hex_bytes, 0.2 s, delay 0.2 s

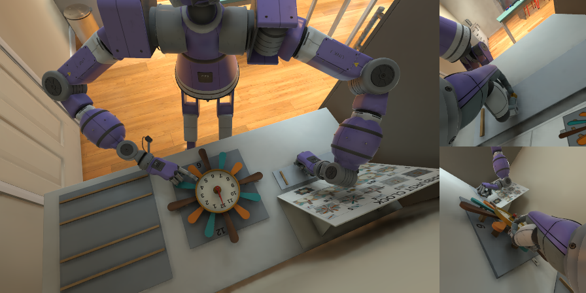R -119 767 269, 48 85 -21, 78 -52 -35, 0, tips 33 78 95, 29 110 121, 5 40 64, -10 37 58. L 361 785 329, 0 100 0, 35 0 -94, 2, tips 17 -34 106, 18 -57 108, 7 -44 68, -10 -40 61. Base. Camera 785, 3 88 48, 100 -3 0

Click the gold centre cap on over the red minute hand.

800800800800800800FFF8008008008008008008008008008008008006B17E868A800800800FEF800800800800800800800800800800800800800800800
